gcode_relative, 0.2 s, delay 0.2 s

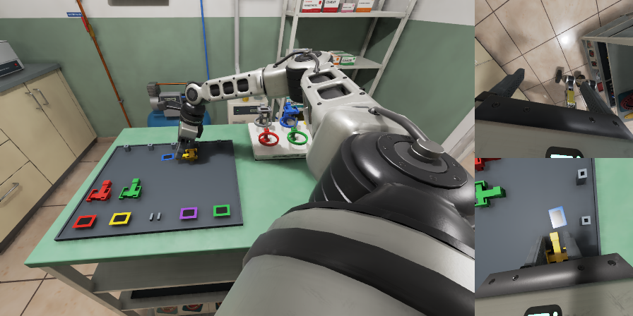R 534 -366 897, 30 31 -90, 73 -69 0, 36. L 421 358 1068, 0 0 -100, 0 -100 0, 110. Base. Head -55 40. Camera 89 -70 1284, 44 -63 -64, -82 -57 0

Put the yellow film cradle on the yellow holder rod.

T1 G91 G1 X0.2 Y0.3 Z-1.0 A-0.1 B0.1 C0.1 S36.3
